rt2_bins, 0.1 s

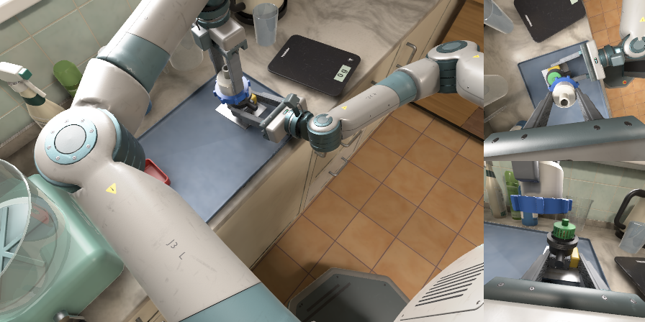R 707 -29 973, 92 23 -30, 24 -97 0, 66. L 683 18 1120, 0 -7 -100, -100 -5 0, 57. Base. Camera 217 255 1650, 44 -22 -87, -57 -82 -8

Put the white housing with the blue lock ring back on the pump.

0 128 128 128 128 128 128 144 131 125 119 127 129 134 162 128 128 128
